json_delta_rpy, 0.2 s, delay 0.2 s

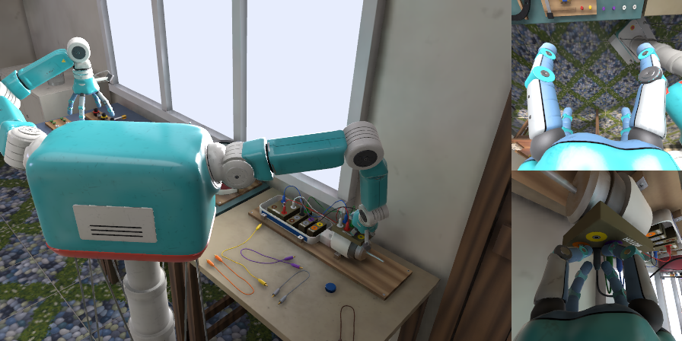R 263 -681 148, 65 -3 -76, 56 69 46, 23, tips 0 -18 123, 19 0 123, 0 19 124, -19 0 123. L 406 259 474, 1 0 -100, 0 -100 0, 126, tips 0 73 123, 73 0 123, 0 -73 123, -73 0 123. Base. Camera -930 -368 1046, 86 4 -50, 5 -100 2

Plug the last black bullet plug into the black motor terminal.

{"right": {"position": {"x": -8.6, "y": 0.9, "z": 10.4}}}
